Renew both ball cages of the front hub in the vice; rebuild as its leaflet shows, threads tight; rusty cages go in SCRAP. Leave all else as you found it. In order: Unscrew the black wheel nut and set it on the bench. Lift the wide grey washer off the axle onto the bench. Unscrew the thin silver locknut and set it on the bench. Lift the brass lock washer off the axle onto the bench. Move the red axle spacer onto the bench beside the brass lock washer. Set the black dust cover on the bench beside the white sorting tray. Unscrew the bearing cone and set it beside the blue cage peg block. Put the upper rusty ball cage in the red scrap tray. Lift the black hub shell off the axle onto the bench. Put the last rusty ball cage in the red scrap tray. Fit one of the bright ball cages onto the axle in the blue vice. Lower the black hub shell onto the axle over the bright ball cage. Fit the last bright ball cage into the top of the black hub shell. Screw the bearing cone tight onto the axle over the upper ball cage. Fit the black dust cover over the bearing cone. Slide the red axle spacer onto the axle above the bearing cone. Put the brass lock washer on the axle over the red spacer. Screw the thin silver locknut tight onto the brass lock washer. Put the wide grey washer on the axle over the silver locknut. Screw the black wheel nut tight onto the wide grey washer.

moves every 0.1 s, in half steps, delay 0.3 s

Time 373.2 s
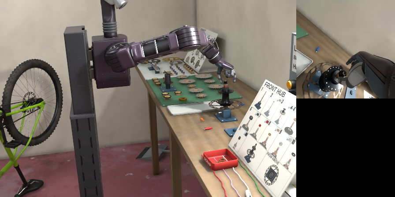C517 R584619683500600500600500508024t512520604i511578605m505536562r492534555l482532550e534556620

hold
hold
hold
hold
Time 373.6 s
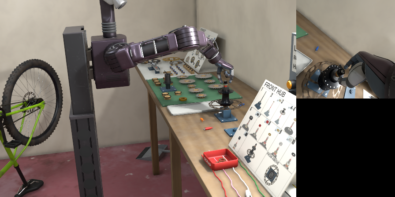C517 R583618682500600500600500507015t512520604i512559605m505536562r492534555l482532550e533556619

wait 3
R498500505500454500500i500498500
R496500508500408500500t500501500e483510451
R499498503500394500500t501508499i501491498m500500499
R500496500502404499500t500501500i500499500m500501500
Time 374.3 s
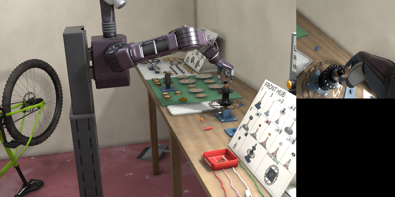C517 R583618682500600500600500510015t512520604i512559605m505536562r492534555l482532550e533556619

R499498504502418499500t501506499i501493499m500500499
R499498503501448497500t501514496i502485495m500500498r500500498l500500498
Rt503526490i505474489m500500497
Rt503525489i505474487m500500497r500500497l501500498
